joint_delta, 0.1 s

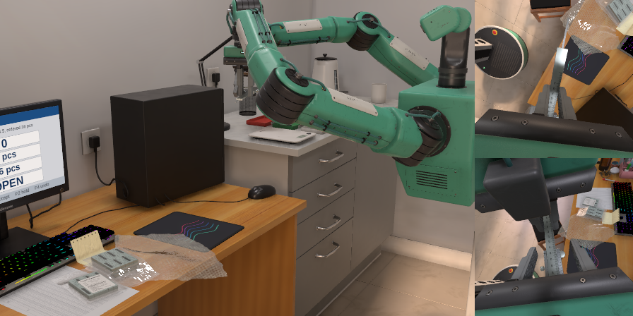R joints 129 -12 -114 59 -2 59 -61, 521 314 413, -25 68 -69, 94 34 -1, 60. L joints 127 59 -92 99 115 -116 -25, 499 361 421, 0 0 -100, 94 34 1, 15. Torso joints 517. Camera -340 1638 652, 54 -80 -26, -83 -56 0

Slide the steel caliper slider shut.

R500499500498500502501464 L500500501500501501500485
